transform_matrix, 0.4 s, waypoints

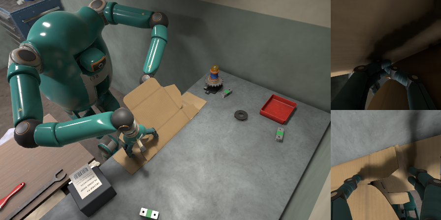R 518 -226 887, -3 25 -97, -51 -84 -20, 105, tips 0 -65 144, 12 58 146, -12 58 147. L 503 -146 870, 40 -73 -55, 91 27 30, 0, tips 0 4 142, 12 3 141, -12 1 144. Base. Camera 896 -593 1614, -38 57 -72, 88 46 -10
right matrix: 0.859 -0.511 -0.028 0.518 -0.490 -0.836 0.248 -0.226 -0.150 -0.200 -0.968 0.887; gripper: 0.105; thumb: 0.000 -0.065 0.144; index: 0.012 0.058 0.146; middle: -0.012 0.058 0.147
left matrix: 0.068 0.914 0.401 0.503 0.625 0.274 -0.731 -0.146 -0.778 0.300 -0.552 0.870; gripper: 0.000; thumb: 0.000 0.004 0.142; index: 0.012 0.003 0.141; middle: -0.012 0.001 0.144
base: 0.000 0.000 0.000

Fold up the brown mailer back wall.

right matrix: 0.797 -0.594 -0.110 0.518 -0.535 -0.779 0.326 -0.225 -0.279 -0.201 -0.939 0.886; gripper: 0.090; thumb: 0.000 -0.056 0.146; index: 0.012 0.061 0.146; middle: -0.012 0.061 0.147
left matrix: 0.073 0.908 0.412 0.507 0.628 0.279 -0.726 -0.142 -0.775 0.312 -0.550 0.858; thumb: 0.000 -0.017 0.130; index: 0.012 0.015 0.136; middle: -0.012 0.015 0.136
base: 0.000 0.000 -0.001
